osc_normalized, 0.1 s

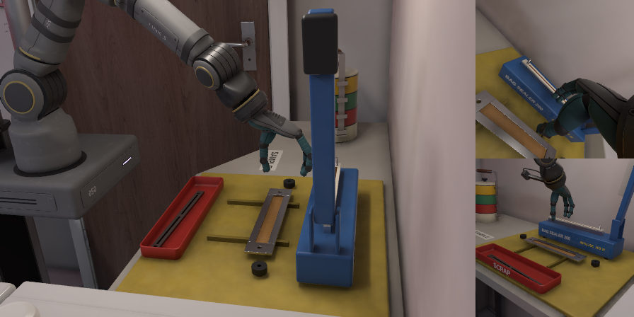R 573 -30 132, 1 1 -100, 100 0 1, 55, tips 13 5 104, 18 73 105, 3 73 105. Base. Camera 716 -824 491, -26 89 -39, 97 25 -7

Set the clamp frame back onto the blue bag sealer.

[-0.029, 0.001, -0.103, -0.008, 0.000, 0.007, -0.37, 0.000, 0.000, 0.000, 0.000, 0.000, 0.000, 0.000, 0.000, 0.000, 0.000, 0.000, 0.000]
